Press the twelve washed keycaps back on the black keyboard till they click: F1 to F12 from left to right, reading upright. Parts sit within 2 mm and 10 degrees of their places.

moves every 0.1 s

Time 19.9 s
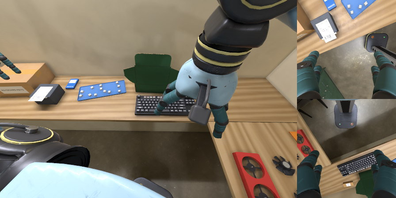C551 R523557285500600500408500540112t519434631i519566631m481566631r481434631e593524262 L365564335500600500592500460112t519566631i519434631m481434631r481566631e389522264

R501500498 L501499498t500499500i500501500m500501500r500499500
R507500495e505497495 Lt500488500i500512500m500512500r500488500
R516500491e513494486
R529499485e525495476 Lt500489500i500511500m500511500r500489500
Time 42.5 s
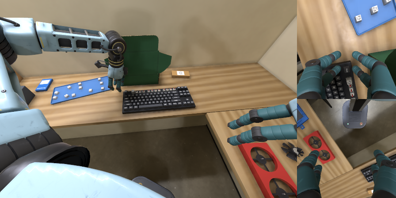C550 R559557268500600500408500540112t519434631i519566631m481566631r481434631e619530229 L456603355485599502514500599022t519519631i519481631m481480631r481521631e407530307

L411504499495545486500
L412505498495547490500r500499500
L413504497497548495500e473586458
L414504496498547499500e487569465
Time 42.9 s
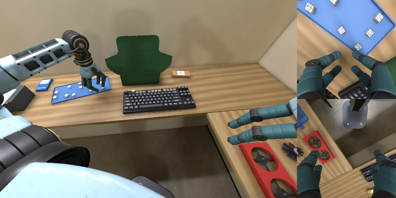C551 R559557268500600500408500540112t519434631i519566631m481566631r481434631e619530229 L430604355501600502558498582022t519519631i519481631m481481631r481519631e389558291

L412502495501547503500
L411501493505546506500
L410500492510546508500e495532463
L411499490514545508500e495526460
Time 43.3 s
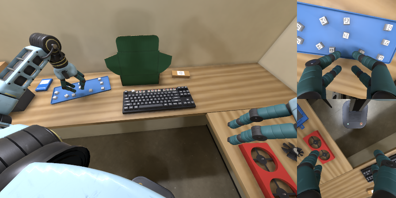C551 R559557268500600500408500540112t519434631i519566631m481566631r481434631e619530229 L404605354501600506590497544022t519519631i519481631m481481631r481519631e387574280

L417503490517542508500
L426508489518537507500
L441515491516529505500
L456518492513522504500
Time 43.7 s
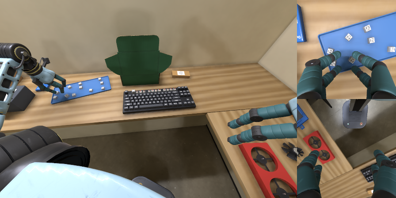C550 R559557268500600500408500540112t519434631i519566631m481566631r481434631e619530230 L382607352501597524600498504022t519519631i519481631m481481631r481519631e387581268

L472515495
L485509497505507502500
hold
hold
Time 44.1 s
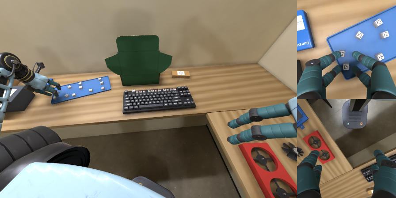C551 R559557269500600500408500540112t519434631i519566631m481566631r481434631e619530230 L375611351503595530600500493022t519519631i519481631m481481631r481519631e388584264

L500499498
hold
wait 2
L501499499
L502499499
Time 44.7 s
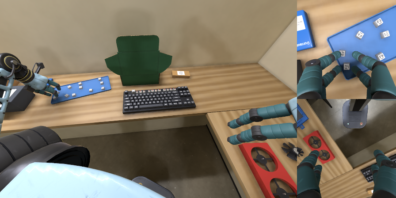C551 R559557269500600500408500540112t519434631i519566631m481566631r481434631e619530230 L375611351502595531600500493022t519519631i519481631m481481631r481519631e388584264

hold
hold
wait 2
L500504499t500499500i500503499m500504499r500497499
L501508499t500496499i500507498m500507498r500493498
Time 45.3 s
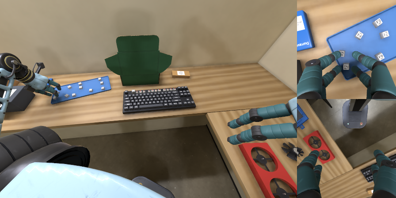C550 R559557269500600500408500540112t519434631i519566631m481566631r481434631e619530230 L375611351502595531600500492022t519519631i519481631m481481631r481519631e388584264

L503510498t500499500i500502499m500503499r500497499
L505508498t500497499i500505498m500506498r500494498
L506506498t500500501i500498501m500497501r500502501
L506504498t500497500i500502501m500501501r500499501
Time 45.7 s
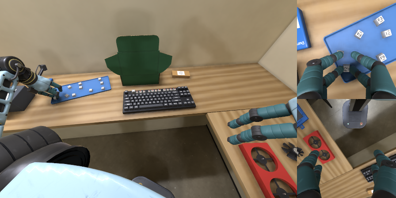C551 R559557269500600500408500540112t519434631i519566631m481566631r481434631e619530230 L376614351502595531600500492015t519516630i519486629m481487630r481514630e388585263

L505503498t500499501i500499502m500497502r500502502
Lt500498499i500503499m500505499r500496499
Lt500498499i500505498m500507498r500494498
Lt500497499i500506498m500508498r500493498
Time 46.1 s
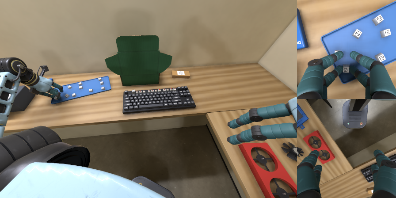C550 R559557269500600500408500540112t519434631i519566631m481566631r481434631e619530230 L377615351502595531600500493012t519515630i519486630m481485631r481514631e388586263

Li500504499
Lt500498500m500507498
Lr500495498
L501499499
L501495499
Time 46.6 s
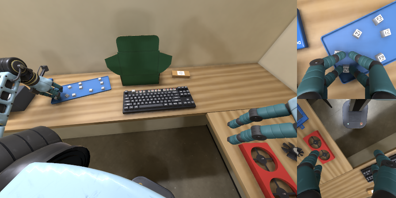C550 R559557269500600500408500540112t519434631i519566631m481566631r481434631e619530230 L377615351502595530600500492005t519511630i519491629m481486631r481513630e388586263

L501490499
L500482499
L502476498500501499500t500502501i500496502m500501500r500500501
L511470497500506499500
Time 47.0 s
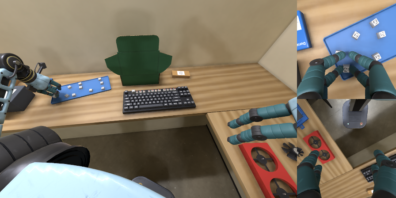C551 R559557268500600500408500540112t519434631i519566631m481566631r481434631e619530230 L377610351503595531600500492007t519512630i519489630m481486631r481514631e388585263

L524469495500514500500r500500501
L543475493500524500500i500498501r500499500
L561485491500534500500
L576493490500540500500r500498499
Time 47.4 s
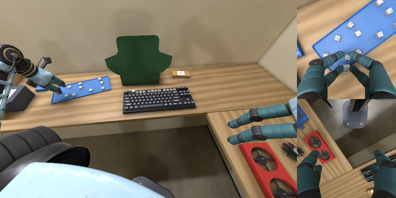C550 R559557269500600500408500540112t519434631i519566631m481566631r481434631e619530230 L390603350509595529595500468010t519513631i519487631m481486631r481515632e387583265

L585497490500544499500
L589498490500544499500m500502500
L590499492499543499500r500498499
L590500494499540499500
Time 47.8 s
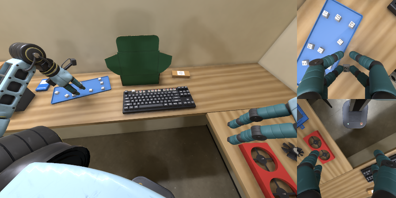C550 R559557269500600500408500540112t519434631i519566631m481566631r481434631e619530230 L416602348520595522572501430010t519513631i519487631m481486632r481514631e387582268

L590500496499537499500
L589500499500534498500r500498499
L588499501500531498500m500503499
L587499503500527498500r500497499
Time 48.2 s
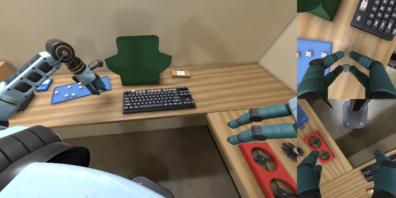C551 R559557268500600500408500540112t519434631i519566631m481566631r481434631e619530230 L443602349527596513543500410010t519513631i519487631m481486632r481514631e386573279

L586499506500524498500
L584500509500521499500e529407558
L582500512500518499500m500503498e545408557
L577502513500514498500
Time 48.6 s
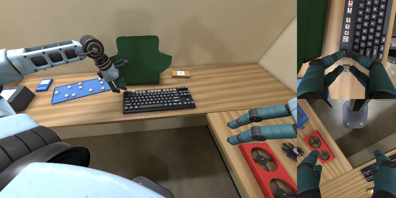C551 R559557268500600500408500540112t519434631i519566631m481566631r481434631e619530229 L465602352528596507524500403010t519513631i519487631m481486631r481514631e393546297

L571505513501511498500
L557508510501507497500m500503499
L542509508501505498500
L526507504
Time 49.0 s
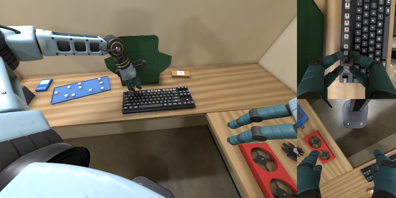C551 R559557268500600500408500540112t519434631i519566631m481566631r481434631e618530229 L483604356529596504514499401010t519513631i519487631m481486631r481514631e408533309

Lr500496499
Lm500504499
hold
hold
hold
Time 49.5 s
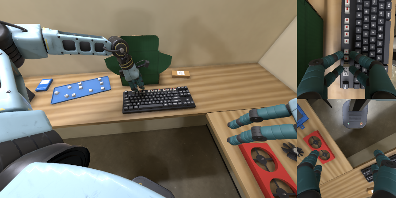C551 R559557268500600500408500540112t519434631i519566631m481566631r481434631e619530229 L487605356530595504513500401010t519513631i519487631m481486631r481514631e411532311

hold
hold
L499500499
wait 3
L500502499
L501504500501500499500r500496499
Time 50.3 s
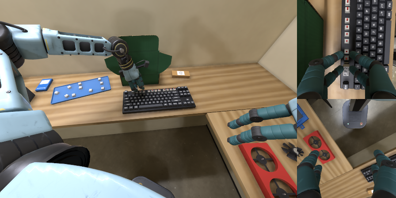C551 R559557268500600500408500540112t519434631i519566631m481566631r481434631e619530229 L487606357530595504513500401010t519513631i519487631m481486631r481514631e411532311

L501507500m500505499
L501509499
L500509499
L500507499500500500500t500503500i500497500m500501499r500499499
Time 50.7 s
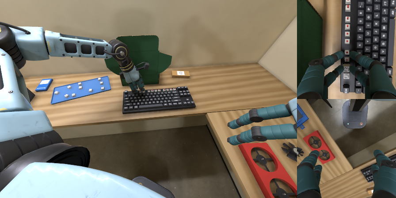C551 R559557268500600500408500540112t519434631i519566631m481566631r481434631e619530229 L487609357531595504513500401010t519513631i519487631m481487631r481514631e411533311

L500504499m500500499
L500502499i500497500r500500499
Lm500499499
Lr500500499
L500495498r500500499
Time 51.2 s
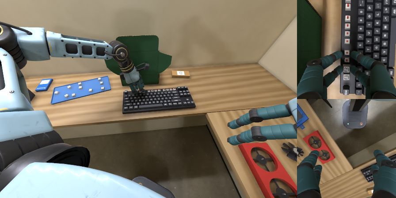C551 R559557268500600500408500540112t519434631i519566631m481566631r481434631e619530229 L487609357531595504513500401016t519516631i519484631m481485630r481515631e411533312

L500489498m500498500
L500487498m500498501r500501500
L499489499t500496500i500505500m500503501r500497501
L499494499
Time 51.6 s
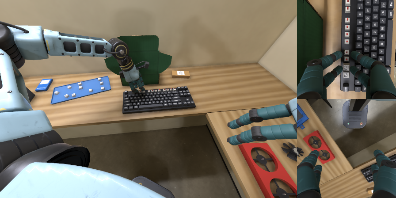C551 R559557268500600500408500540112t519434631i519566631m481566631r481434631e619530229 L487607357531595504513500401015t519516631i519484631m481484631r481515630e411532311

L500498499t500496500m500505500
L500501499m500502500r500498500
L500502499t500497499i500505498m500506498r500495498
L500504499t500498500i500502500m500502500r500497500
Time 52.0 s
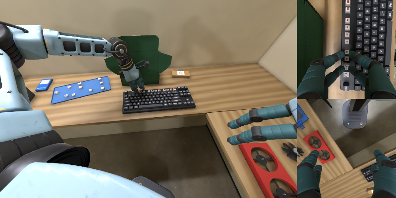C551 R559557268500600500408500540112t519434631i519566631m481566631r481434631e619530229 L487606357531595504513500401006t519511631i519489631m481489631r481511631e411532311

L501506499t500498499i500504498m500505498r500496498
L501508499t500495498i500508497m500508497r500492497
L502508499t500499500i500501500m500501500r500499500
L501508499t500498500i500504499m500505499r500496499
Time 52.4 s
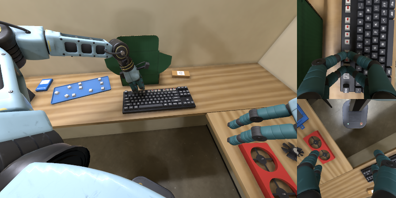C550 R559557268500600500408500540112t519434631i519566631m481566631r481434631e619530230 L488608357531595504513500401000t519508629i519494629m481493629r481508629e412532312

L501509499t500496498i500507497m500509496r500491497
Lt500495497i500509496m500510496r500491496
Lt500498499i500503498m500506498r500495498
Lt500501501i500499501m500502500r500499500
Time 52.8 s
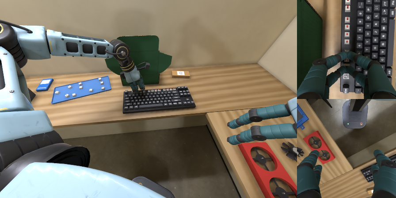C550 R559557269500600500408500540112t519434631i519566631m481566631r481434631e619530230 L488608358530595505513501401000t519507629i519495629m481493629r481507629e412532313

hold
hold
L501498499t500501500i500499500m500501500r500500501
L499489499t500505500i500494500m500496501r500504501
L488485496t500509501i500489501m500490502r500510502
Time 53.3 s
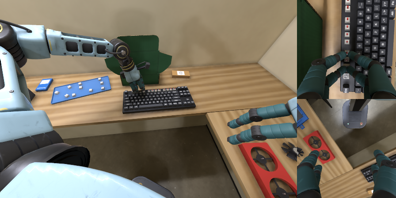C551 R559557269500600500408500540112t519434631i519566631m481566631r481434631e619530229 L488607357530595504513500401004t519511630i519491630m481491630r481509630e412532312

L473483493t500509501i500489502m500489502r500511502
L451488488i500492501m500491501
L432493486
L419497487500499500500
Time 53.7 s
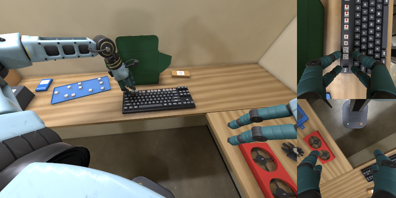C551 R559557268500600500408500540112t519434631i519566631m481566631r481434631e619530229 L473603354531595505513501401021t519519631i519482631m481482631r481518631e401536304

L414500489
L414502492499499501500e464584450
L417503495499498501500e480575457
L420502500498497502500
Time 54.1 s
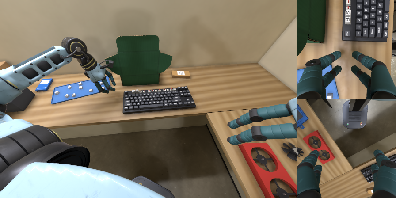C551 R559557268500600500408500540112t519434631i519566631m481566631r481434631e619530229 L448603352532594506515501401022t519519631i519481631m481481631r481519631e388561288

L422502505499496502500
L426501510499494502500
L430501515499493502500
L435500521499491502500
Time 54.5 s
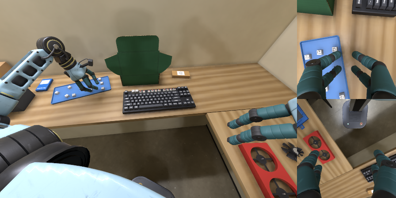C550 R559557268500600500408500540112t519434631i519566631m481566631r481434631e619530230 L428604355532595507519500402022t519519631i519481631m481481631r481519631e387572281

L440500527499489502500
L445501533500486501500
L450503537500483501500
L458508538500481501500
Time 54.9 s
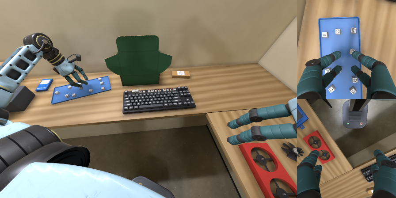C551 R559557268500600500408500540112t519434631i519566631m481566631r481434631e619530229 L409605365531595510534499406022t519519631i519481631m481481631r481519631e387568284

L465512537501480502500
L473515531501482502500
L480517524501485502500
L488513515
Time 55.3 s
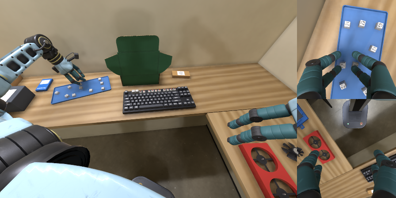C551 R559557268500600500408500540112t519434631i519566631m481566631r481434631e619530229 L401610375528595514550499413022t519519631i519481631m481481631r481519631e388559290

L493507508
hold
hold
hold
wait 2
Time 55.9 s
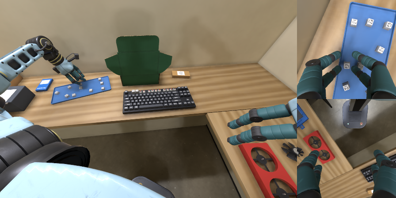C551 R559557268500600500408500540112t519434631i519566631m481566631r481434631e619530229 L400611377526595516552500415022t519519631i519481631m481481631r481519631e389557291

hold
L501499498
L502498498
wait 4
L501504497t500497499i500503499m500503499r500496499
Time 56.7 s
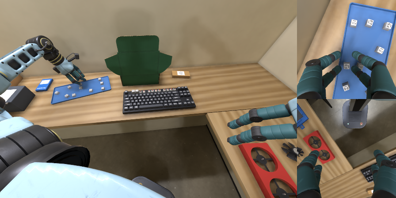C551 R559557268500600500408500540112t519434631i519566631m481566631r481434631e619530229 L400611377526595516552500415022t519519631i519481631m481481631r481519631e389557291

L502508496501501500500t500495499i500507498m500507498r500493498
L503510496t500498499i500503499m500503499r500497499
L503508496t500497499i500505498m500505498r500494498
L502506496t500502501i500497501m500498501r500503501
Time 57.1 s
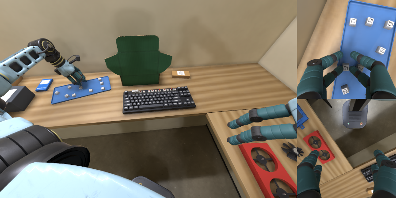C551 R559557268500600500408500540112t519434631i519566631m481566631r481434631e619530229 L401613376527595516552500414014t519515630i519486630m481485630r481514630e389558290

L502504496t500498501i500501501m500501501r500499501
L502503496t500499500i500501500m500501500r500499500
Lt500497499i500505499m500505499r500494499
L501500497t500497498i500506498m500506498r500494498
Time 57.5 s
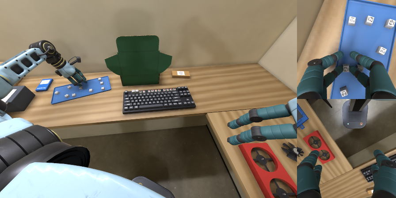C551 R559557268500600500408500540112t519434631i519566631m481566631r481434631e619530229 L401615375526595516552500414011t519514630i519487630m481485630r481513630e388560290

Lt500497499
Lt500498500
Li500501500
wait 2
L500495498
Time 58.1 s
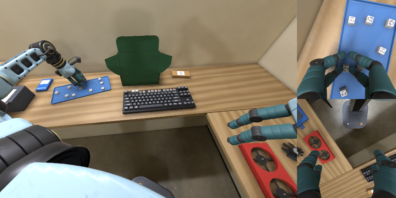C551 R559557268500600500408500540112t519434631i519566631m481566631r481434631e619530229 L401615375526595516552500414004t519511630i519491629m481486630r481512630e388560289

L500490498
L500482498
L502476497500501500500m500505499
L505473493500504500500
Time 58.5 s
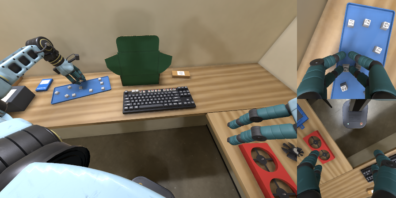C551 R559557268500600500408500540112t519434631i519566631m481566631r481434631e619530229 L401611375527595516551500414004t519511630i519491629m481486630r481512630e388560289

L510474486500507500500
L517478477500512500500
L524483469500515500500e496520486
L531488463500517500500
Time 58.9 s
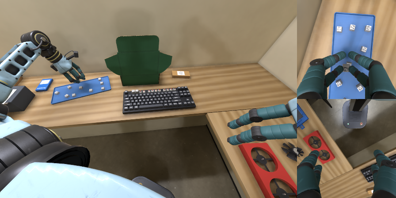C551 R559557268500600500408500540112t519434631i519566631m481566631r481434631e619530229 L406604369528595514541501409004t519511630i519491629m481486631r481512630e388564287

L537493461499517500500
L543497462499516500500
L547499466499514500500
L552500470499512499500
